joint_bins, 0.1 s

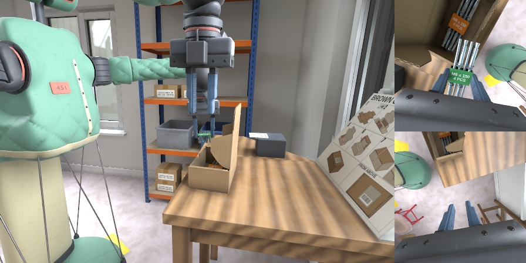R joints 104 54 -93 112 101 -95 -30, 708 -258 1057, -1 0 -100, 100 -3 -1, 26. L joints 95 40 -98 122 88 -84 5, 642 77 913, 6 0 -100, -97 -23 -6, 48. Torso joints 589. Base. Camera 802 -664 1110, -24 94 -24, 97 25 1

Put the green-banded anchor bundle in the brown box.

128 128 128 128 128 128 128 60 127 119 129 123 128 127 117 87 128 128 128 128
